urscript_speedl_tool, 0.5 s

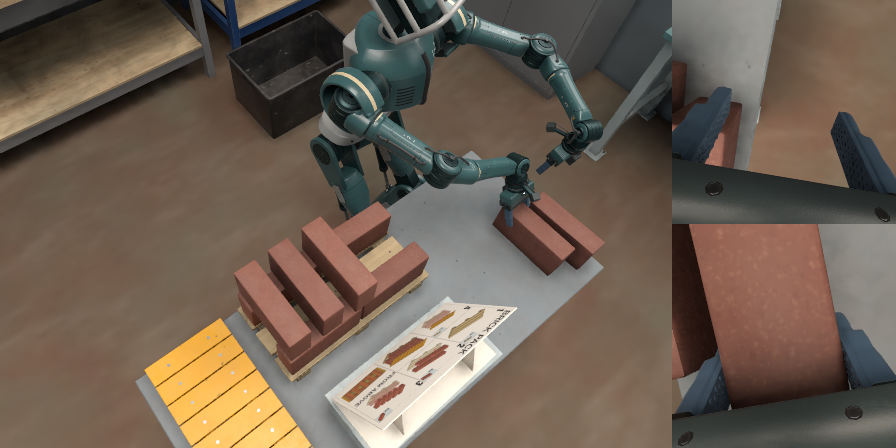R 648 1450 888, 27 91 -33, -78 0 -63, 67. L 747 1356 1034, -13 98 16, 79 0 62, 78. Base. Camera 1536, 3 86 50, 100 -4 0

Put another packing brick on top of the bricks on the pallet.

speedl(in_tool([-0.080, 0.001, -0.042, 0.00, 0.00, 0.00]), a=5) # right
rq_move(123) # right
speedl(in_tool([-0.001, -0.004, -0.001, 0.00, 0.00, 0.00]), a=5) # left
rq_move(74) # left
set_base([0.001, 0.000, 0.000])
